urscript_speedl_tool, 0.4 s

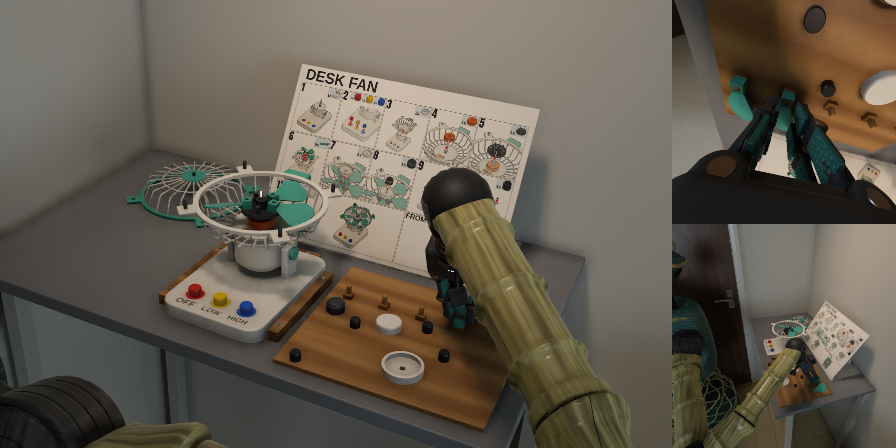R 210 672 991, 19 90 39, -91 0 42, 19. Camera 1543, 2 49 87, 100 -4 0

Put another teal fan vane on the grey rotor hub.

speedl(in_tool([0.001, -0.002, 0.002, 0.00, 0.00, 0.00]), a=5)
rq_move(254)
